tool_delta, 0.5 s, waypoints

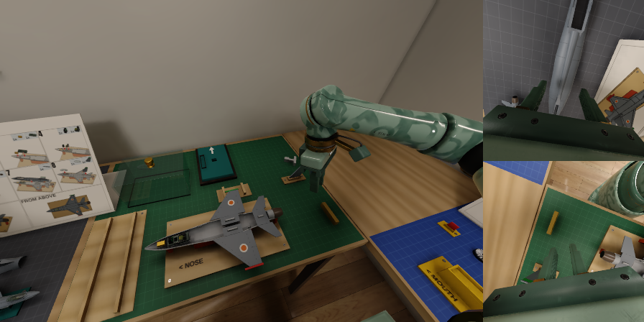R 206 363 297, 18 97 -15, -64 0 -77, 24. L -676 434 113, 0 100 1, -27 -1 96, 64. Base. Camera 1287, 0 68 73, 100 0 0

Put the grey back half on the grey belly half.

R489471496511483432500 L500500500 B500500500
